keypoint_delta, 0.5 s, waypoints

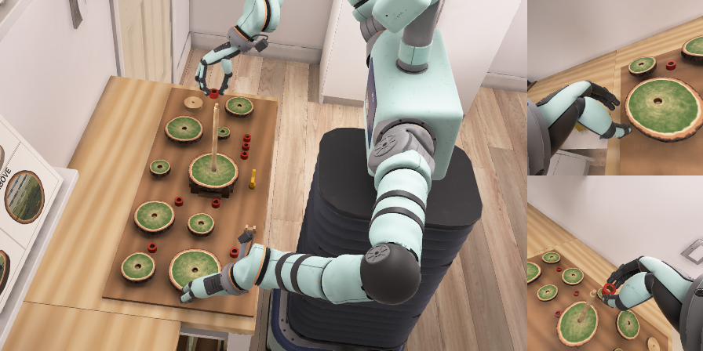R -34 786 1018, 2 94 -35, -100 0 -5, 19, tips 13 24 104, 20 55 106, 5 56 105. L -30 1029 628, -12 94 32, 94 0 35, 38, tips 13 -14 104, 17 -65 105, 3 -65 105. Base. Camera 1083, 7 72 69, 99 -10 0

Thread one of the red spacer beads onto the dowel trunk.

R499500498496500499505500500t500501501i500498500m500500499 L500500500496500498504500501t500500500i500500500m500500500 B500500500
